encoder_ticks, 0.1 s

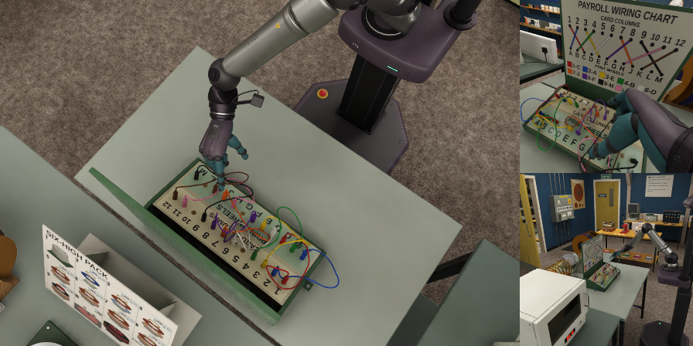R joints 8 45 -23 93 -82 -55 90, 641 -78 1060, 16 49 -86, 97 7 22, 65, tips 15 -8 124, 15 100 125, 7 44 74, -10 41 66, -21 39 59. Torso joints 788. Base. Camera 910 214 2192, -25 -20 -95, -60 80 -1
2139,2565,1785,3107,1109,1417,3074,65,15,-8,124,15,100,125,7,44,74,-10,41,66,-21,39,59,788,0,0,2048

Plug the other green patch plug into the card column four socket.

2164,2508,1734,3202,1119,1470,3090,66,15,-8,124,14,102,125,7,44,73,-10,41,66,-21,39,59,788,0,0,2048
